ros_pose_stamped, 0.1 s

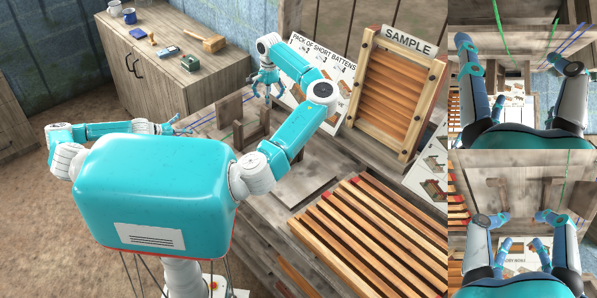R 519 -269 1151, -1 0 -100, 100 1 -1, 57, tips 0 -35 123, 35 0 123, 0 35 123, -35 0 123. L 496 94 931, 56 -53 -64, 16 82 -54, 100, tips 0 57 123, 90 0 114, 0 -57 123, -90 0 114. Base. Camera -686 -356 2093, 69 16 -71, 16 -98 -6
right_pose: {position: {x: 0.5186, y: -0.2688, z: 1.1513}, orientation: {x: -0.703, y: -0.711, z: 0.003, w: 0.001}}
right_gripper: {position: 0.0567}
right_thumb: {thumb_x: 0.0000, thumb_y: -0.0349, thumb_z: 0.1233}
right_index: {index_x: 0.0352, index_y: 0.0000, index_z: 0.1232}
right_middle: {middle_x: 0.0000, middle_y: 0.0352, middle_z: 0.1232}
right_ring: {ring_x: -0.0352, ring_y: 0.0000, ring_z: 0.1232}
left_pose: {position: {x: 0.4962, y: 0.0942, z: 0.9308}, orientation: {x: -0.010, y: 0.905, z: -0.297, w: 0.305}}
left_gripper: {position: 0.1002}
left_thumb: {thumb_x: 0.0000, thumb_y: 0.0570, thumb_z: 0.1229}
left_index: {index_x: 0.0900, index_y: 0.0000, index_z: 0.1138}
left_middle: {middle_x: 0.0000, middle_y: -0.0566, middle_z: 0.1232}
left_ring: {ring_x: -0.0896, ring_y: 0.0000, ring_z: 0.1142}
base: {forward: 0.0000, left: 0.0000, turn_left: 0.000}

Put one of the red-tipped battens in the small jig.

right_pose: {position: {x: 0.5175, y: -0.2705, z: 1.1533}, orientation: {x: -0.700, y: -0.714, z: 0.001, w: 0.000}}
right_gripper: {position: 0.0572}
right_thumb: {thumb_x: 0.0000, thumb_y: -0.0354, thumb_z: 0.1231}
right_index: {index_x: 0.0356, index_y: 0.0000, index_z: 0.1234}
right_middle: {middle_x: 0.0000, middle_y: 0.0356, middle_z: 0.1234}
right_ring: {ring_x: -0.0356, ring_y: 0.0000, ring_z: 0.1234}
left_pose: {position: {x: 0.4964, y: 0.0942, z: 0.9312}, orientation: {x: -0.010, y: 0.905, z: -0.297, w: 0.306}}
left_gripper: {position: 0.0998}
left_thumb: {thumb_x: 0.0000, thumb_y: 0.0565, thumb_z: 0.1227}
left_index: {index_x: 0.0940, index_y: 0.0000, index_z: 0.1102}
left_middle: {middle_x: 0.0000, middle_y: -0.0563, middle_z: 0.1230}
left_ring: {ring_x: -0.0932, ring_y: 0.0000, ring_z: 0.1113}
